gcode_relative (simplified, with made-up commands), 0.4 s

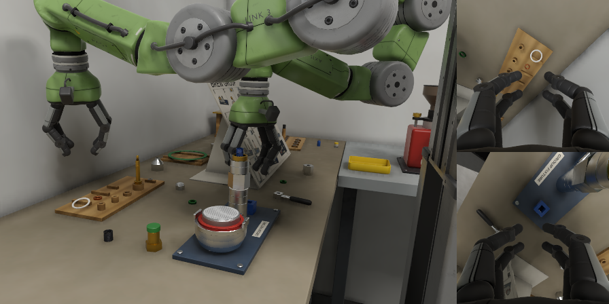R 261 -67 90, 0 0 -100, 71 71 0, 31, tips 18 -23 146, 18 24 147, -18 24 147, -18 -24 147. L 568 76 132, 8 -17 -98, 84 54 -3, 36, tips 18 26 147, 18 -26 147, -18 -26 147, -18 26 147. Base. Camera 58 625 287, 33 -92 -22, -94 -35 3

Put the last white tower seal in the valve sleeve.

T1 G91 G1 X0.0 Y0.0 Z0.0 A0.0 B0.0 C0.0 S31.3
T2 G91 G1 X0.3 Y0.6 Z-33.4 A-4.6 B-1.7 C-14.8 S35.8
